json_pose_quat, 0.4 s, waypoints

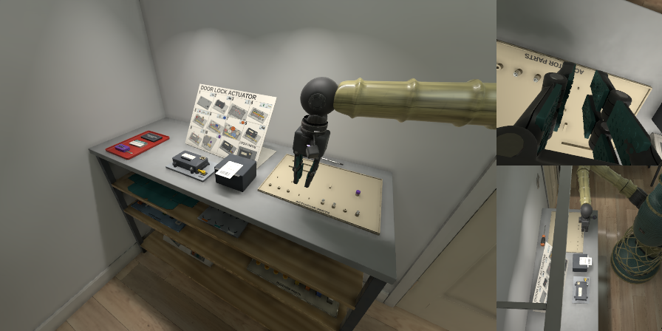R 591 -263 126, 1 0 -100, 63 78 1, 21. Base. Camera 138 -16 490, 82 -14 -55, -17 -98 0
{"arm": {"position": [0.591, -0.263, 0.126], "rotation": [0.007, 0.335, 0.942, 0.003], "gripper": 0.021}, "base": [0.000, 0.000, 0.000]}

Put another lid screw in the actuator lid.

{"arm": {"position": [0.514, -0.391, 0.113], "rotation": [0.003, 0.335, 0.942, -0.001]}}
